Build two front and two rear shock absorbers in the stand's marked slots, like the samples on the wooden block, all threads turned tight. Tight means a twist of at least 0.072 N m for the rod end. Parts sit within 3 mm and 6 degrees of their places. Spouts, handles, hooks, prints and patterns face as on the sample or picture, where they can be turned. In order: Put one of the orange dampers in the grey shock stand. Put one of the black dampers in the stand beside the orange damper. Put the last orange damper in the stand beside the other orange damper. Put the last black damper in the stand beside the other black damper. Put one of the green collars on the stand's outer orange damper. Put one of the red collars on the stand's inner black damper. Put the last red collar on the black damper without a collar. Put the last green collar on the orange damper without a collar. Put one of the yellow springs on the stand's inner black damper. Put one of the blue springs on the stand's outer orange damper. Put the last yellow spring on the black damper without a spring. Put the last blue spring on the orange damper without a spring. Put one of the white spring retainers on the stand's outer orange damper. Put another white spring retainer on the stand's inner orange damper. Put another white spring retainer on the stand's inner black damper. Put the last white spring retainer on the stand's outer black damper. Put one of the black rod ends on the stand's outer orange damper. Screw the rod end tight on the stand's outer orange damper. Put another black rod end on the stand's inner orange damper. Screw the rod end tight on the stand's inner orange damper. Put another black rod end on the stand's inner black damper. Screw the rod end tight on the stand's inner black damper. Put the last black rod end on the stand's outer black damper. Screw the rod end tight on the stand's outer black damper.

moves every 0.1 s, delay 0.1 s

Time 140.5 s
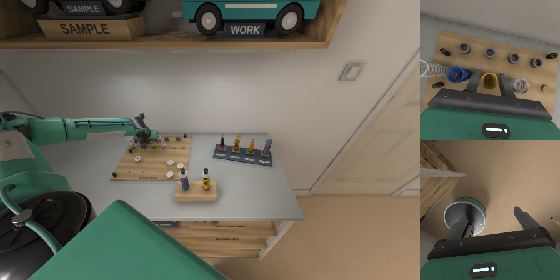C541 R638633252500600500586500449110e645582159 L417654420498587550600500503042e369564325 E531541

hold
L500499499500500499460
L500499499500500499460
L500499499500500500471
hold
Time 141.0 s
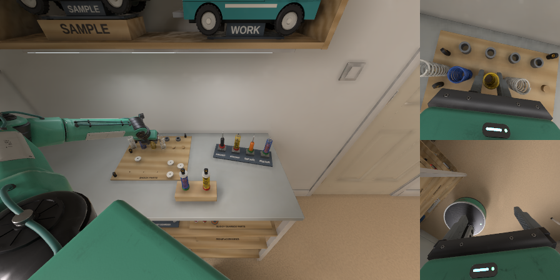C541 R638633252500600499586500449110e645582159 L417654420499587550600500503028e369564325 E531541

hold
hold
L500491499
L500480499
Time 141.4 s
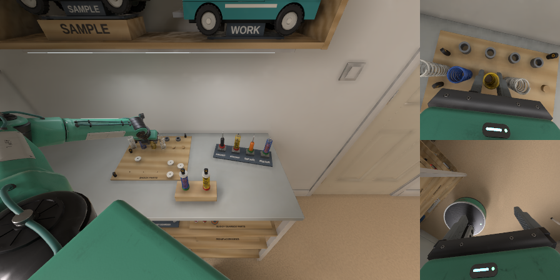C541 R638633252500600499586500449110e645582159 L417653419499587550600500503028e369564324 E531541

L500465499
L502455499
L510454498
L522460498
